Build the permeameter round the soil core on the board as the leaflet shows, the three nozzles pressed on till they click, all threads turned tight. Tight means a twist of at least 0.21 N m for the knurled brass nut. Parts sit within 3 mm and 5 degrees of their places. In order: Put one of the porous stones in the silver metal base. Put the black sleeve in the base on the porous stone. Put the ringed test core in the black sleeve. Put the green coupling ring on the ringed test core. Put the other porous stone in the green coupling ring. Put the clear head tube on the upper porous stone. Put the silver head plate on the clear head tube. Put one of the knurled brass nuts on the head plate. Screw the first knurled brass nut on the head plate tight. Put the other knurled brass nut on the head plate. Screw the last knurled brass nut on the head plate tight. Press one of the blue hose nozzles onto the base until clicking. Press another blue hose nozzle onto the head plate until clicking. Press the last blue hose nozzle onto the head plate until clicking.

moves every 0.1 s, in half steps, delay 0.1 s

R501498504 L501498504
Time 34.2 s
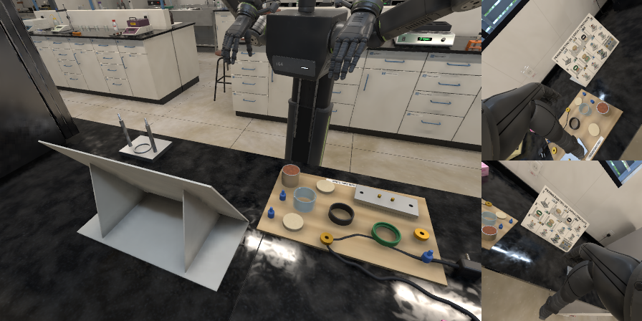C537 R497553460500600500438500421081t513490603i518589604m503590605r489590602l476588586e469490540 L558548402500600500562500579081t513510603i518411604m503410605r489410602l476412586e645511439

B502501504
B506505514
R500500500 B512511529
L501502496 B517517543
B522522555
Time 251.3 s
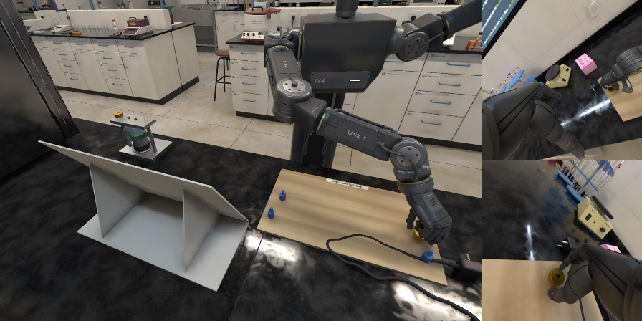C537 R600626340500600500546500411022t513515604i513563605m506537562r492534555l482533550e529568406 L644548374500600500510500599081t513510603i518411604m503410605r489410602l476412586e699512452

Rt500504500i500495500
Rt500503500i500494500
Rt500504500i500494500
Rt500501500i500497499
Rt501507499i501492498m500500499r500500499l500500499
Rt501513497i502486496m500500497r500500497l500500498
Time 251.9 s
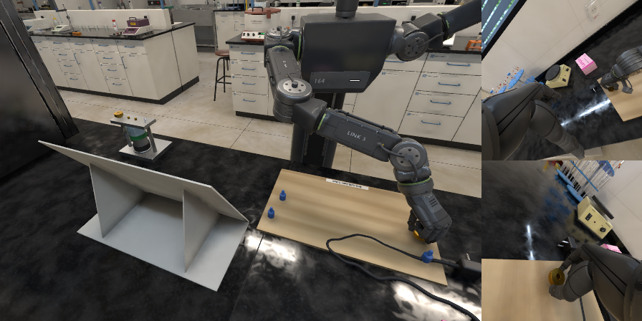C537 R600627340500600500546500411016t512518604i512557606m506537562r492534555l482533550e530568406 L644548374500600500510500599081t513510603i518411604m503410605r489410602l476412586e699512452

Rt502517496i503484495
Rt502518496i503483495m500500497l501500498
Rt501518495m500500497r500500498l501500498
Ri502483494r500500498
Ri502482494m500500497r500500498l500500498
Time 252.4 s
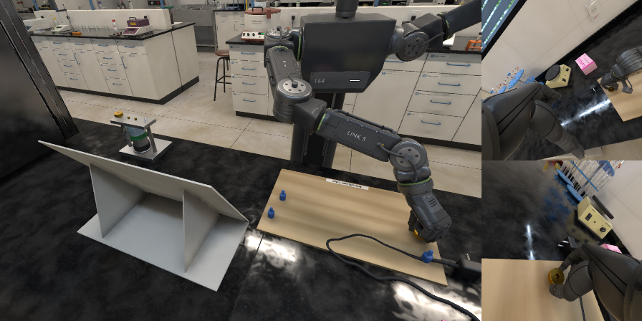C537 R600627340500600500546500411014t513520604i514556605m506537558r492534552l483533547e530568406 L644548374500600500510500599081t513510603i518411604m503410605r489410602l476412586e699512452

R494488503t502518495r500500498l500500498
R489470506m500500498r499500498
R466450514500502500500m500500498r499500498l500500498
R433438526500506500500
R397442538500510500500e386468507
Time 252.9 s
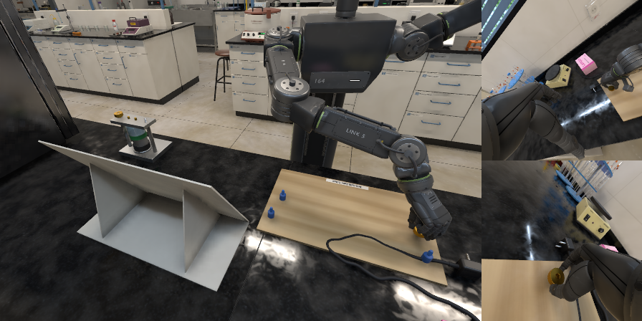C537 R598623340500600500546500411014t512520604i513556605m506537555r492534549l482533545e527567405 L644548374500600500510500599081t513510603i518411604m503410605r489410602l476412586e699512452

R366454549502512500500m500501499r500501499l500501499e360470522
R347468556502514500500e348474538
R338478560502514500500e349480552
R334484563502514500500e355486565
R334488563502514500500e359484579
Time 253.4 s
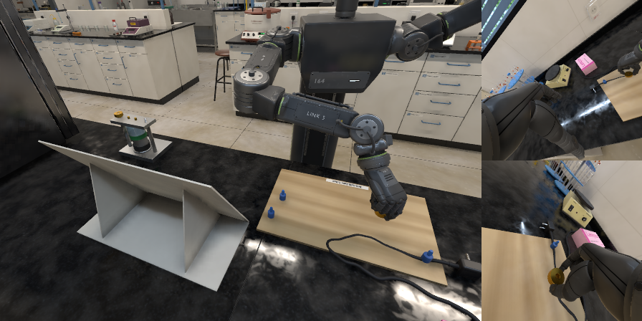C537 R574615349500600499538499408014t513520604i513556605m506538553r492535548l482534543e500561410 L644548374500600500510500599081t513510603i518411604m503410605r489410602l476412586e699512452

R332490563502516502500r500501499l500501499
R332490563502516502500
R332488563502516502500
R334488563502516500500
R335486565502516500500
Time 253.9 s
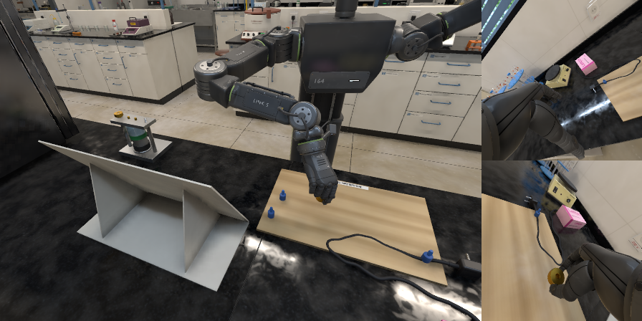C537 R541612360500600499529499404014t513520604i513556605m506538553r492535547l481535542e473558428 L644548374500600500510500599081t513510603i518411604m503410605r489410602l476412586e699512452

R337484566502518500500e419474630
R338480572502518502500
R342476576502518502500
R345472579502516502500
R348468583502516500500
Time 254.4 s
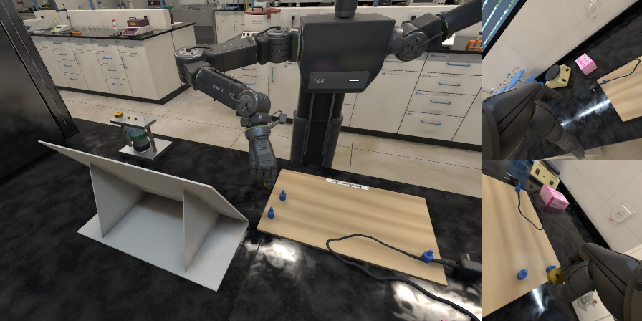C537 R509609373500600499517499401014t513520604i513556605m506538553r492535547l481535542e457554455 L644548374500600500510500599081t513510603i518411604m503410605r489410602l476412586e699512452

R349464589502516500500
R353458592502516500500
R358454595500516500500
R360452597500516502500
R363450598500516502500
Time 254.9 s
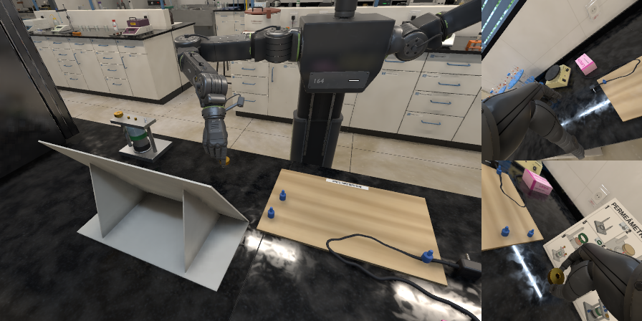C537 R479602390501600500506500400014t513520604i513556605m506538553r492535547l481535542e452550484 L644548374500600500510500599081t513510603i518411604m503410605r489410602l476412586e699512452

R363448600502516500500e524496616
R363448602502516500500e528502603 Le496492503
R363448602502514500500e530508590
R363450602500512500500
R363450602500510500500
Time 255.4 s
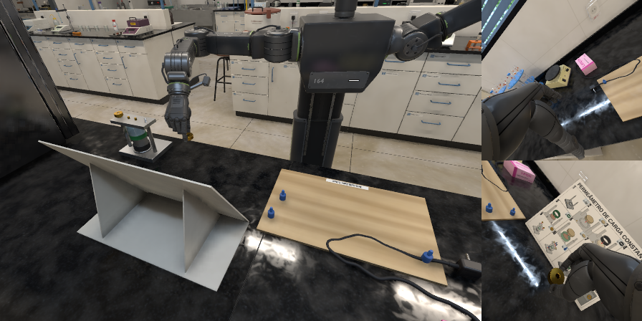C537 R452592409500600500496500400014t513520604i513556605m506538553r492535547l481535542e457549507 L644548374500600500510500599081t513510603i518411604m503410605r489410602l476412586e698511452

R365450600500510500500
R365452600500508502500
R374462595500508502500
R387478586e503506506
R412498568500506500500e500512500
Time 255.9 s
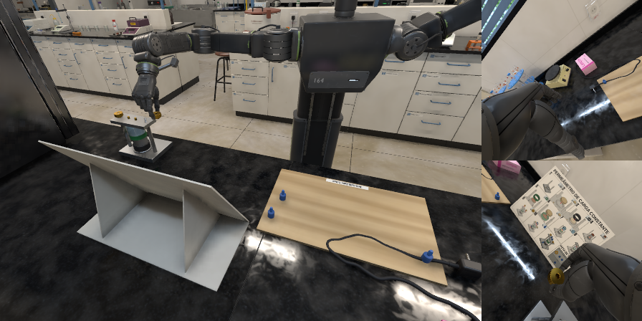C537 R425583429500600499489500401014t513520604i513556605m506538553r492535547l481535542e461550516 L644548374500600500510500599081t513510603i518411604m503410605r489410602l476412586e698511452

R441516547e500510500
R466522528
hold
hold
R501500504
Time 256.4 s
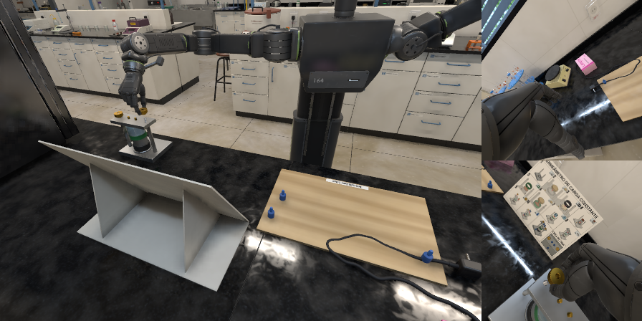C537 R413585438501600499487500401014t513520604i513556605m506538553r492535547l481535542e461551517 L644548374500600500510500599081t513510603i518411604m503410605r489410602l476412586e698511452

hold
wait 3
R504498501
R506498501
hold
hold
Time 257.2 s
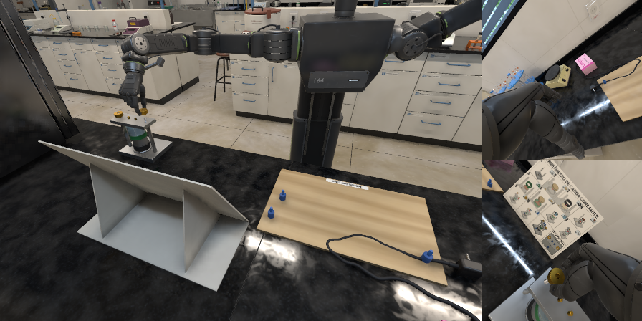C537 R413585438500600500487500401014t513520604i513556605m506538553r492535547l481535542e461551517 L644548374500600500510500599081t513510603i518411604m503410605r489410602l476412586e698511452

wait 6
R500506502500500498500
R498512502499500496500
R498520502499500494500
R500524502
R502524502
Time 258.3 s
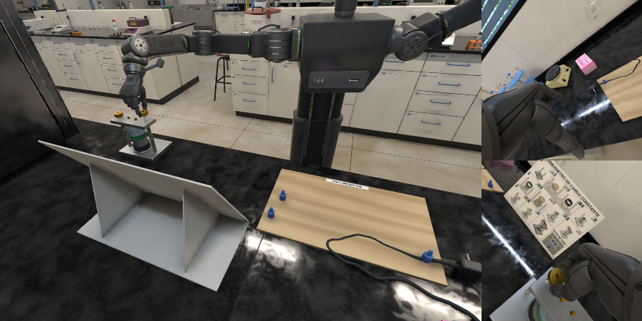C537 R413587438502600499487500401014t513520604i513556605m506538553r492535547l481535542e461552517 L644548374500600500510500599081t513510603i518411604m503410605r489410602l476412586e698511452

R502520502
R502514502
R502506502
hold
hold
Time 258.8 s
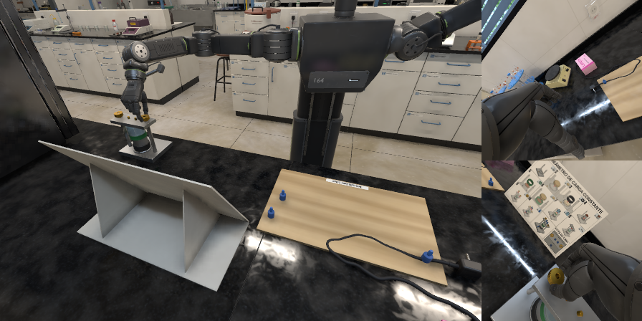C537 R413591438503600499487500401014t513520604i513556605m506538553r492535547l481535542e461552517 L644548374500600500510500599081t513510603i518411604m503410605r489410602l476412586e698511452

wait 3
Rt501504499i501496499m500500501r500500501l500500501
Rt500496500i500504500m500500502
Rt498496500i501504500r500499502l500499502
Rt493498500i507502500m500500502r500499502
Rt487502500i512498500m500500502
Rt486506500i514494500r500500502l501500501
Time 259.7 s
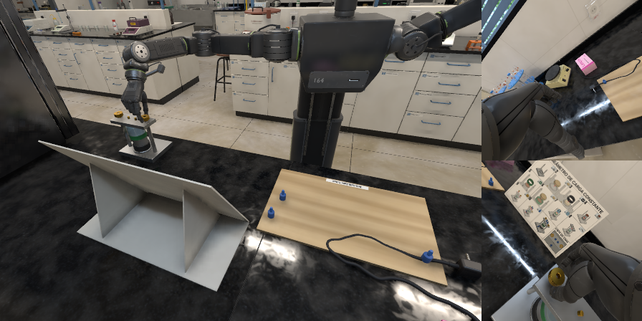C537 R413591438503600499487500401020t508517604i517560606m506538555r492534549l481534544e461552517 L644548374500600500510500599081t513510603i518411604m503410605r489410602l476412586e698511452

Rt490508500i509493500m500500502
Rt498509500i502492499
Rt505511500i495489498r500500501l500500501
Rt509511499i493488497
Rt509506500i494490498
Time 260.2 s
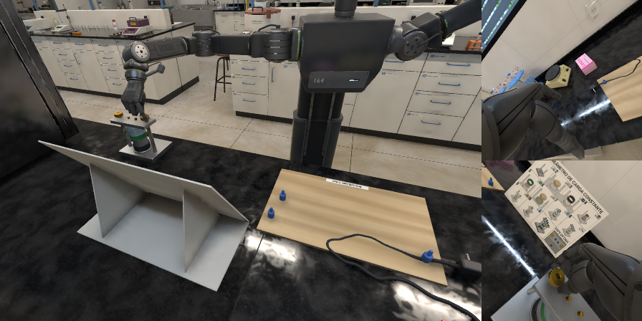C537 R413591438503600499487500401005t499527605i527552606m506538558r492534551l482534546e461552517 L644548374500600500510500599081t513510603i518411604m503410605r489410602l476412586e698511452

Ri494491497m500500501
Rt509504499i493491497
Rt510505498i492492496r500500501
Rt511505498i492491496
Rt511507498i492491496
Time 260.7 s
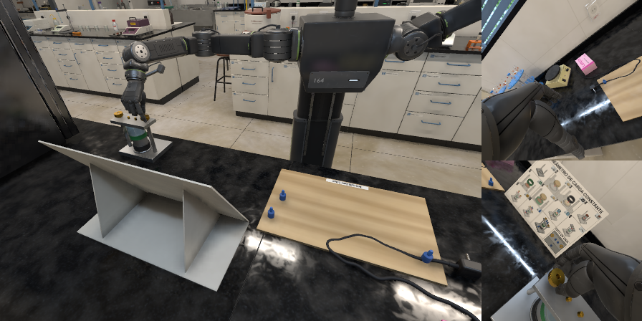C537 R413591438503600499487500401010t503524604i523554606m506538559r492534552l482534546e461552517 L644548374500600500510500599081t513510603i518411604m503410605r489410602l476412586e698511452

Rt511508498i493490497
Rt510510497l500500501
Rt509511497i498489497
Rt503499500i498500500
Rt502496500i499503500
